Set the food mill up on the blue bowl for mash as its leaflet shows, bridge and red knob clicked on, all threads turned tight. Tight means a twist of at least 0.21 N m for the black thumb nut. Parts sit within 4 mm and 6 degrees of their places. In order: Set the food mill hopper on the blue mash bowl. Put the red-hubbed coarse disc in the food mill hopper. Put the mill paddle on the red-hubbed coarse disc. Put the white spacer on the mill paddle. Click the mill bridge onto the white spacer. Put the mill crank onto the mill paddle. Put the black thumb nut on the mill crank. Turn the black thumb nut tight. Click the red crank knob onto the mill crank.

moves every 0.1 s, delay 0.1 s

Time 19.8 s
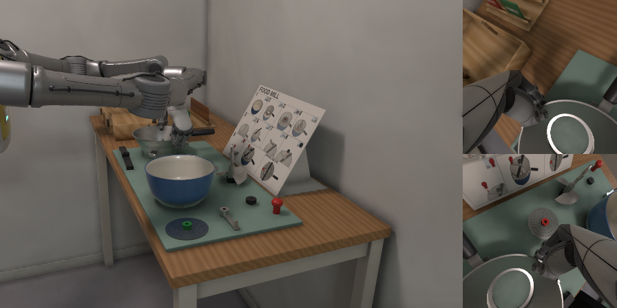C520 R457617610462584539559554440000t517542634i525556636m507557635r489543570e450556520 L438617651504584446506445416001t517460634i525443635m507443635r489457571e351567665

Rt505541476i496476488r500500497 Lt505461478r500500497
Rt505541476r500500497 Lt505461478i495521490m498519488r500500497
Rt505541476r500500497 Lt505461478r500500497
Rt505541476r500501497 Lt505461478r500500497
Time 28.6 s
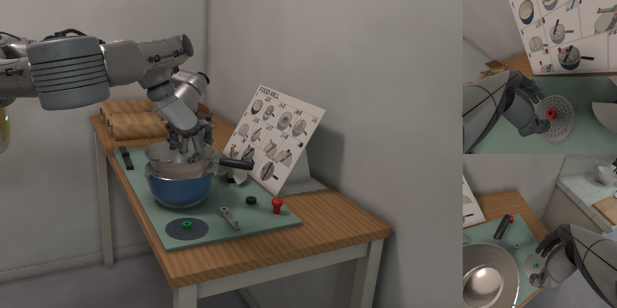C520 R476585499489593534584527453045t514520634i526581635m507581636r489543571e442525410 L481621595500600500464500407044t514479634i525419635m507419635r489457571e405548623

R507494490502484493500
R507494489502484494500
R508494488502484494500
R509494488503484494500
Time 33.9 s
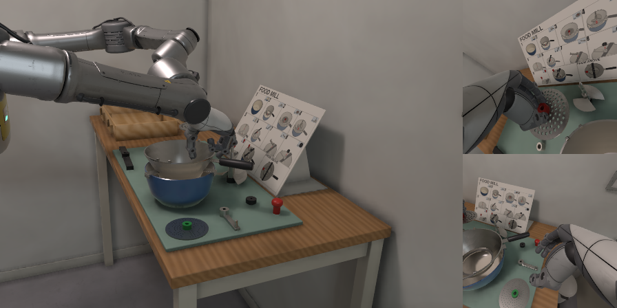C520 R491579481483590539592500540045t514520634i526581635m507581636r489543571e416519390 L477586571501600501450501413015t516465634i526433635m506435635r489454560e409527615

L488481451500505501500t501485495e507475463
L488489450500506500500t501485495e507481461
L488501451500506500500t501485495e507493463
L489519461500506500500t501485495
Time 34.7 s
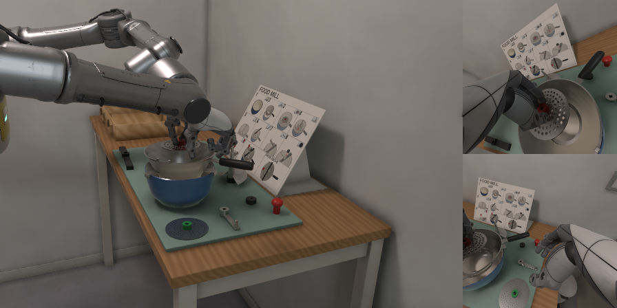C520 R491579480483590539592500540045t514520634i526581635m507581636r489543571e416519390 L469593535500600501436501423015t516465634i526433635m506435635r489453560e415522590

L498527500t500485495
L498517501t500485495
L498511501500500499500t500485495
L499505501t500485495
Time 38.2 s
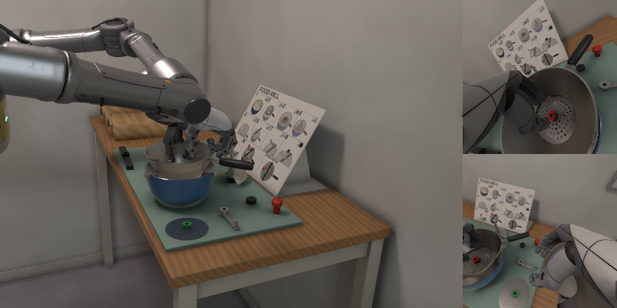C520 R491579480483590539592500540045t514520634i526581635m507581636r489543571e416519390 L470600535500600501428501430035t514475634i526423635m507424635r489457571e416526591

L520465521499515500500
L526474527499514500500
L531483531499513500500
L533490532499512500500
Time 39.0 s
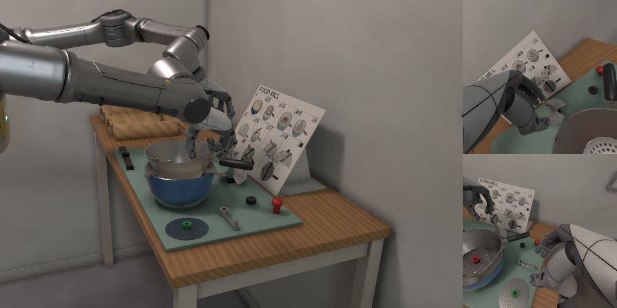C520 R491579480483590539592500540045t514520634i526581635m507581636r489543571e416519390 L496586559499600501407499463035t514475634i526423635m507424635r489456571e410522610

L523519525499513499500
L514523516499511499500
L507522508499509499500
L501517502499506499500
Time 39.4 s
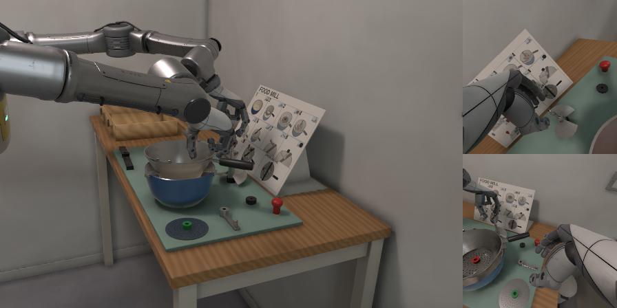C520 R491579481483590539592500540045t514520634i526581635m507581636r489543571e416519390 L505594569499600500402499480035t514475634i526423635m507424635r489456571e410531614

L498510500500503499500
L498503500
hold
hold
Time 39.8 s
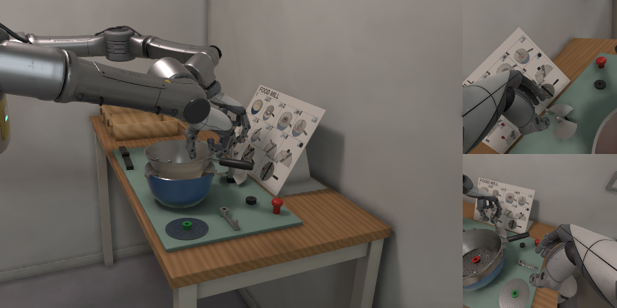C520 R491579481483590539592500540045t514520634i526581635m507581636r489543571e416518390 L506598569500600501401500485035t514475634i526423635m507424635r489456571e409534615

L498510501i500501500m500501500
L498519501t501496501i500505500m500505500
L499521500
L499517500i500505500m500505500
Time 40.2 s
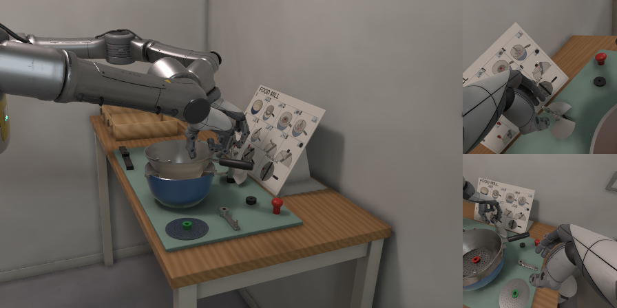C520 R491579481483590539592500540045t514520634i526581635m507581636r489543571e416519390 L506604569500600500401500485031t515473634i526426635m507426635r489456571e410537615

L498514501t500499500i499501500m500501500
L498511501t501494498i499503499m500503499r500500499
L498507501t500498500i500501500m500501500r500500501
L498505500t500496499i500502500m500502500r500500499
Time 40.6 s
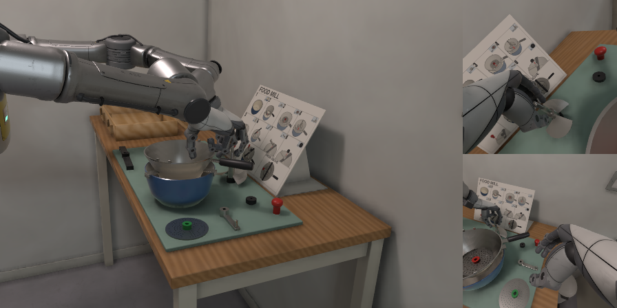C520 R491579481483590539592500540045t514520634i526581635m507581636r489543571e416518390 L506610569500600500401500485022t515468634i525430635m507430635r489456571e410541614

Lt500492498i500504499m500504499r500500498
Lt500501500i500501500m500499500r500501500
Li500499500m500499500r500500501
Li500498501
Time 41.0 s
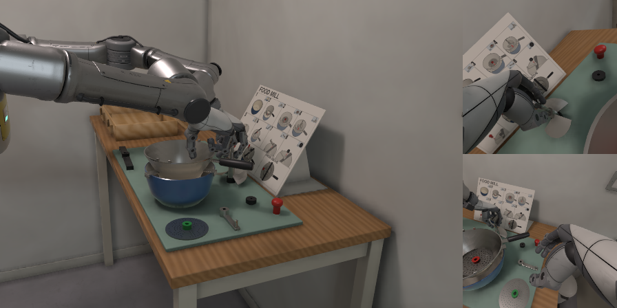C520 R491579481483590539592500540045t514520634i526581635m507581636r489543571e416518390 L506611569500600500401500485017t516465633i525432635m507432635r489457570e410541614

L499499501t500501501i500500501m500501501
Lt501496500i500504500m500504500
Li500505500
Lt501495500i500506500m500505500
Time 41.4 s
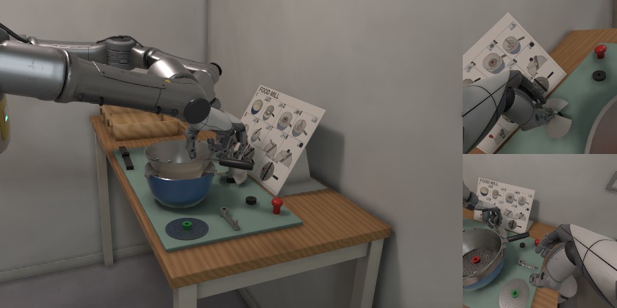C520 R491579481483590539592500540045t514520634i526581635m507581636r489543571e416519390 L506611569500600500401500485017t516466634i526433635m507433635r489457571e410542614

Li500505500m500504500
Lt500497500i500506499m500504500
Lt501496500i500506500m500505500
Li500505500m500505500
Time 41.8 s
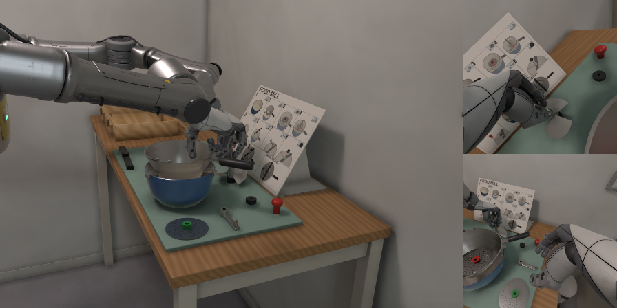C520 R491579481483590539592500540045t514520634i526581635m507581636r489543571e416519390 L506611569500600500401500485007t516462634i526440635m507438635r489457571e410542614

Lt500501500i500499500m500505500
Lt500495498i499503498m500502498
Lt501487496i498505498m500504497r500500497
Lt501486496m500503497
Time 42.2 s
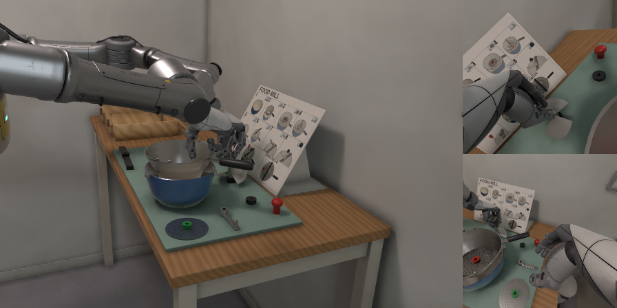C520 R491579481483590539592500540045t514520634i526581635m507581636r489543571e416518390 L506611569500600500401500485005t516462634i526441635m507441635r489457571e410541614

L498498500t501488496i499505498r500500497
L498493500t501490497i499507498m499505498r500500497
L498486501t501490497r500500497
L498476501500498500500t501489496i498507497r500500497
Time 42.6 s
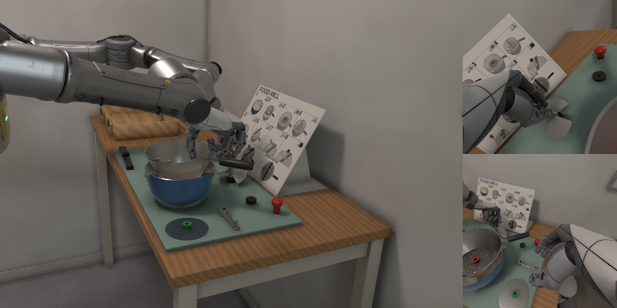C520 R491579481483590539592500540045t514520634i526581635m507581636r489543571e416519390 L506610569500600500401500485003t517460634i526441636m506440635r489456567e410541614

L498466501500495500500t501488496i498507497m500506497r500499497
L498457500500492500500t501487496i498507497m500507497r500499497
L498451499500490500500t501485495i498508497m500508496r500499497
L497449499500489500500t501485495i498509497r500499497
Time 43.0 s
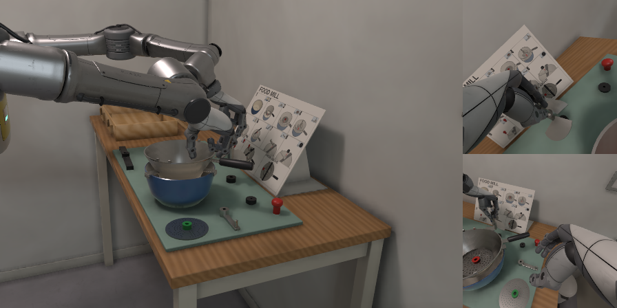C520 R491579481483590539592500540045t514520634i526581635m507581636r489543571e416518390 L506594569500600500403500476002t517459634i526442635m506441635r489455563e410533614

L495449497500488500500t501485495
L490451492500487500500t501485495r500499499
L483456486500486500500t501485494r500499499
L475465478500485500500t500485494
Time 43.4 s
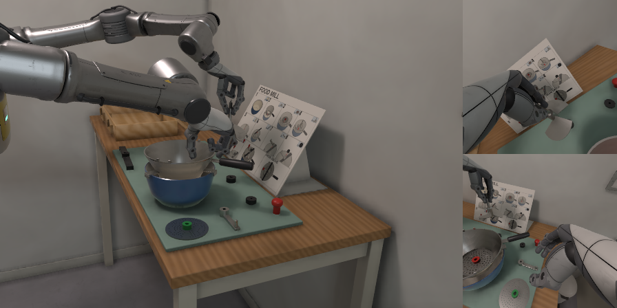C520 R491579481483590539592500540045t514520634i526581635m507581636r489543571e416518390 L503573566500600500409500458001t517459634i526442636m506441635r489454561e409519610

L468476472501484500500t500485494e501482480
L464489469501485501500t500485495
L463499467500487501500t500485495
L464506467500489501500t500485495
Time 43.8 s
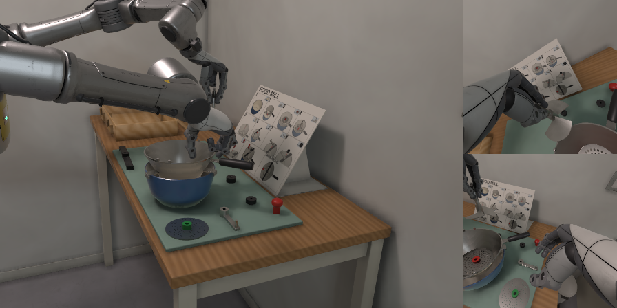C520 R491579480483590539592500540045t514520634i526581635m507581636r489543571e416519390 L490565554501600500421501438001t517459634i526442636m506441635r489454560e409510603

L463512467500489501500t500485494
L465518469501488501500t500485494
L467524472501488501500t500485494
L474533477500486501500t500486495
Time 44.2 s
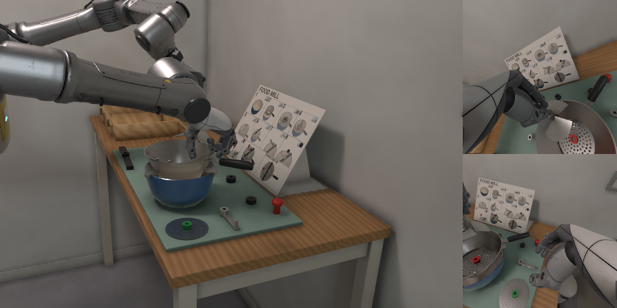C520 R491579481483590539592500540045t514520634i526581635m507581636r489543571e416519390 L475571540501600500433501426001t517459634i526442636m506441635r489454560e411508595

L482539484500486501500t500486495
L490534493500491501500t500486495
L495523499t500486495
L498514501t500486495
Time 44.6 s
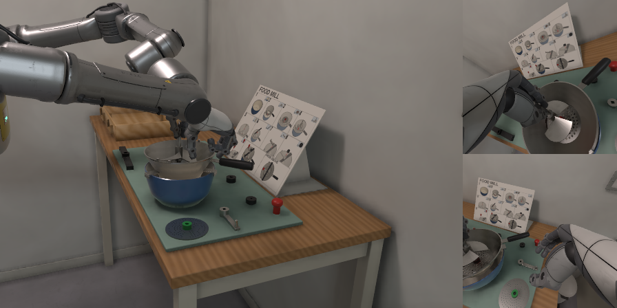C520 R491579480483590539592500540045t514520634i526581635m507581636r489543571e416519390 L469586534500600500446500416001t517459634i526442635m506441635r489454560e414516587

L498509500t500486495
Lt500486495
L498500500t499486495
Lt499486495
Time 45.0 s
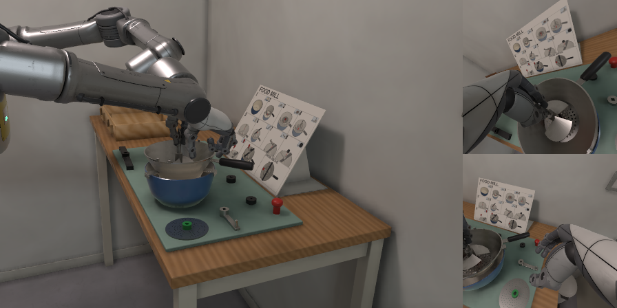C520 R491579481483590539592500540045t514520634i526581635m507581636r489543571e416519390 L469590534500600500446500416001t517459634i526443635m506441635r489454560e415519586

Lt499486495
Lt499486495
L498499501502502498500t499486495
L499500501503504497500t499486495
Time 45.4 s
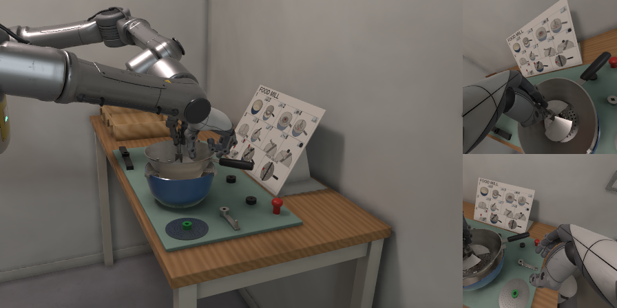C520 R491579481483590539592500540045t514520634i526581635m507581636r489543571e416519390 L469590534500600500446500416001t517459634i526443635m506441635r489454560e415519586

Lt499486495
L499500501t499486495
L498501501t499486495i498509496
L498503501t499486495
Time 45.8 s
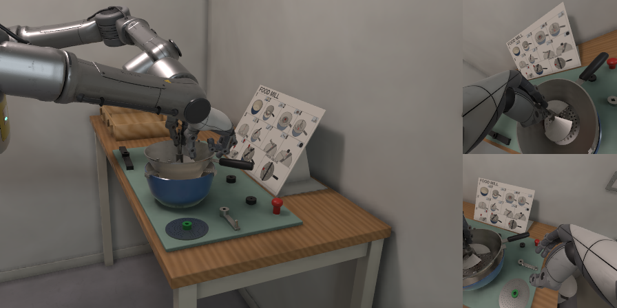C520 R491579480483590539592500540045t514520634i526581635m507581636r489543571e416519390 L469591534502600503443504418001t517459634i526443635m506441635r489454560e415518586

L498504501t499486495
L498505500t499486495
L498505500t499486495
L499505501t499486495
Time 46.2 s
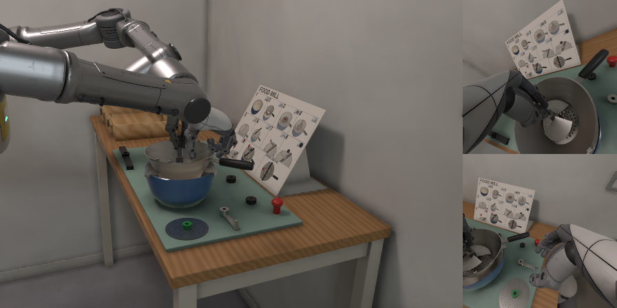C520 R491579481483590539592500540045t514520634i526581635m507581636r489543571e416519390 L469593534502600503443504418001t517459634i526443635m506441635r489454560e415519586

L499503501t499486495
L498501501t499486495
Lt499486495
Lt499486495
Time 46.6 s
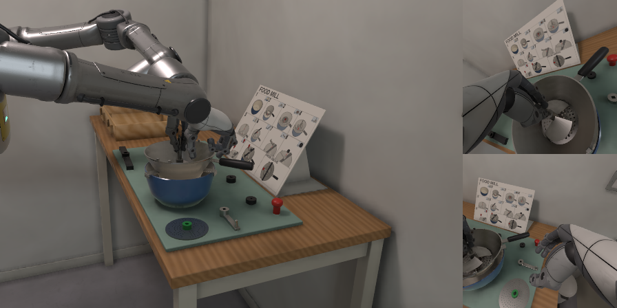C520 R491579481483590539592500540045t514520634i526581635m507581636r489543571e416519390 L469595534502600503443504418001t517459634i526443635m506441635r489454560e415521586

L499499500t498486495
Lt498486495
Lt499489497i498506498m500506498
Lt500496499i499502499m500502499
L498498501t500500499i500499500m500499500
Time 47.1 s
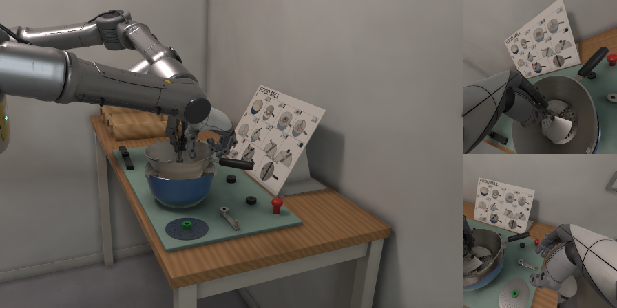C520 R491579481483590539592500540045t514520634i526581635m507581636r489543571e416519390 L469595534502600503443504418001t517459634i526443635m507441635r489454560e415521586

Lt500501500
Lm500499500
Lt500501500i500499500
Lt500502500i500497500m500497500
Lt499507499i500490499m500492499r500501503
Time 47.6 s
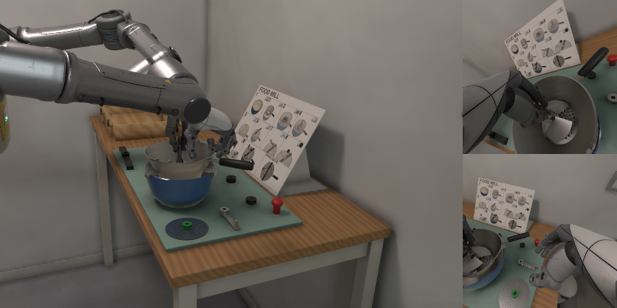C520 R491579481483590539592500540045t514520634i526581635m507581636r489543571e416519390 L469594534502600503443504418006t517462634i527441635m506438636r489454560e415521586

Lt499508500i500487499m500491499r500501506
Lt499505500i499492500m500494500r500501506
L499498500m500498501r500501506
L498492500t499503501i499497501m500497501r500501505
